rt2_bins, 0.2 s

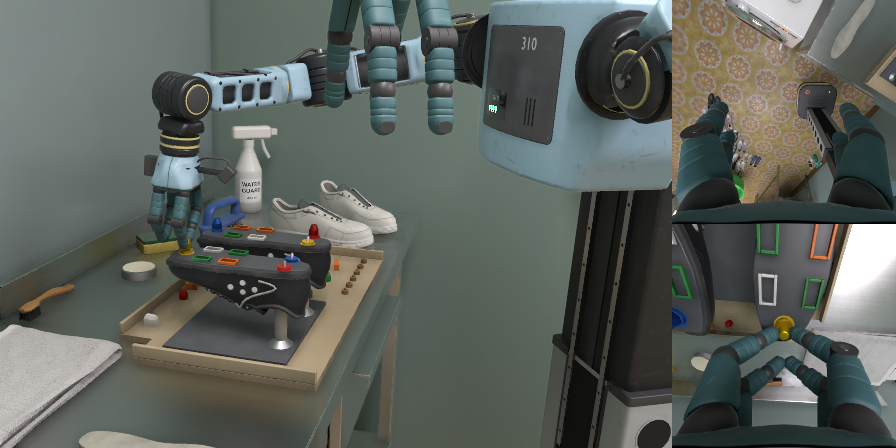R 574 -208 1081, 8 -3 -100, 37 93 0, 9, tips 18 -12 130, 19 13 131, -19 8 129, -19 -6 129. L 430 389 1361, 0 0 -100, 0 -100 0, 112, tips 19 66 131, 19 -66 131, -19 -66 131, -19 66 131. Base. Camera 574 853 1413, -23 -93 -28, -97 23 3

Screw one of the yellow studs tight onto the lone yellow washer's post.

0 124 124 128 129 127 50 255 128 128 128 128 128 128 128 128 128 128 128 128 128 128 128 128 128 128 0 128 128 128 128 128 128 128 128 128 128 128 128 128 128 128
